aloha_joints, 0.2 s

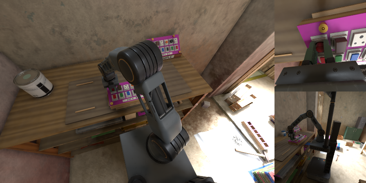R joints -22 29 104 0 46 23, 478 174 89, 1 1 -100, -1 -100 -1, 20. Torso joints 511. Base. Camera 5 144 678, 55 -17 -82, -30 -96 0
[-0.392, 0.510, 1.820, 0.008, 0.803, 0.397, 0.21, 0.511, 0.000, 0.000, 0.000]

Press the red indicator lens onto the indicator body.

[-0.391, 0.527, 1.821, 0.011, 0.793, 0.394, 0.00, 0.509, 0.000, 0.000, 0.000]
